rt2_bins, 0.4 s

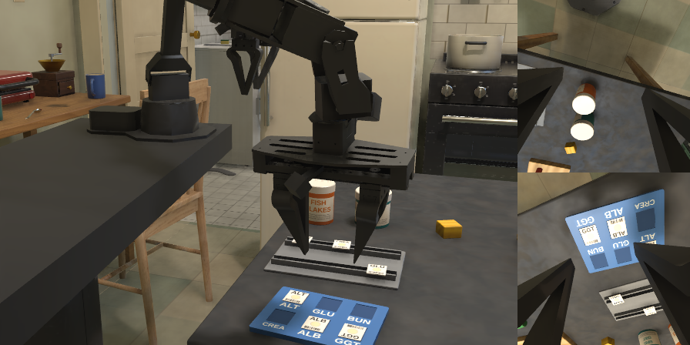R 497 -264 109, 3 13 -99, -98 22 0, 50. L 335 117 219, -4 1 -100, 8 100 1, 66. Camera 533 -812 338, -19 94 -27, 98 20 0

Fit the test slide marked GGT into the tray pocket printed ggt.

0 99 115 148 123 130 128 61 128 128 128 128 128 128 0
